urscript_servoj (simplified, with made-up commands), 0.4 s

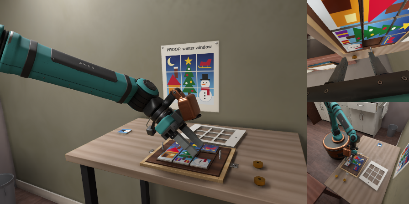R joints 32 18 96 -54 53 90, 686 -566 64, -4 -74 -67, 100 -5 0, 54. Camera 93 -699 326, 90 39 -20, 39 -92 -6
servoj([0.5638, 0.3088, 1.6680, -0.9447, 0.9249, 1.5654])
rq_move(130)

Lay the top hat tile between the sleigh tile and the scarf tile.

servoj([0.4976, 0.2356, 1.7348, -0.8718, 0.7620, 1.3520])
rq_move(121)
